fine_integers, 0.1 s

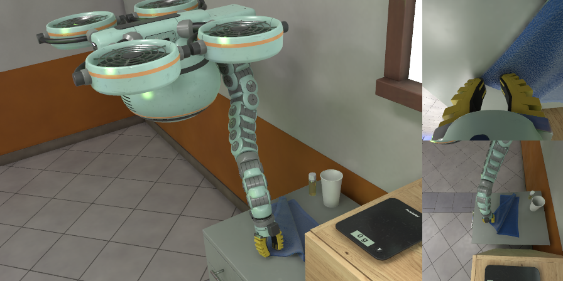R 119 -379 17, 2 -27 -96, 100 6 1, 27. Camera -523 -1399 1067, 37 81 -46, 88 -47 -11
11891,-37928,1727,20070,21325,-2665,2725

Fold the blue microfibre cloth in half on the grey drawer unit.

11872,-37822,1464,20082,21334,-2649,1766
